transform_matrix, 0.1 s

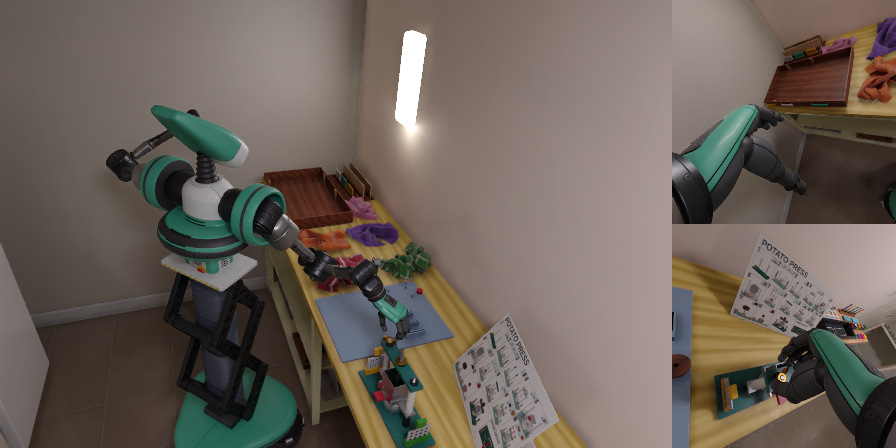R 24 -684 1064, -1 0 -100, 18 -98 0, 29, tips 15 25 124, 21 69 125, 4 69 125, -12 69 122, -28 71 109. L 394 314 1250, 0 0 -100, -100 0 0, 96, tips 15 12 123, 21 -106 124, 4 -106 125, -13 -107 122, -28 -104 102. Base. Camera -960 -1010 2044, 75 41 -52, 50 -86 4
right matrix: 0.984 0.178 -0.008 0.024 0.178 -0.984 -0.003 -0.684 -0.009 0.001 -1.000 1.064; gripper: 0.029; thumb: 0.015 0.025 0.124; index: 0.021 0.069 0.125; middle: 0.004 0.069 0.125; ring: -0.012 0.069 0.122; little: -0.028 0.071 0.109
left matrix: 0.000 -1.000 0.001 0.394 -1.000 0.000 -0.003 0.314 0.003 -0.001 -1.000 1.250; gripper: 0.096; thumb: 0.015 0.012 0.123; index: 0.021 -0.106 0.124; middle: 0.004 -0.106 0.125; ring: -0.013 -0.107 0.122; little: -0.028 -0.104 0.102
base: 0.000 0.000 0.000

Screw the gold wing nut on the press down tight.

right matrix: 0.944 0.330 -0.008 0.023 0.330 -0.944 -0.004 -0.682 -0.009 0.001 -1.000 1.064; index: 0.021 0.068 0.125; little: -0.028 0.070 0.109
left matrix: 0.000 -1.000 0.000 0.394 -1.000 0.000 -0.002 0.314 0.002 0.000 -1.000 1.250
